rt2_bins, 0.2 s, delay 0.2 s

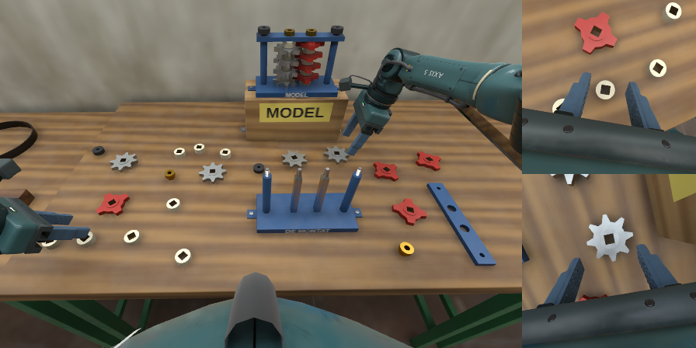R 635 -249 62, 3 26 -97, 99 -10 0, 70. L 384 361 60, 48 -30 -82, -53 -85 0, 47. Base. Camera 110 -2 480, 70 -1 -72, -2 -100 0

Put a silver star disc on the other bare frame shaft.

0 128 128 128 128 128 128 93 129 128 116 128 128 130 147 128 128 128
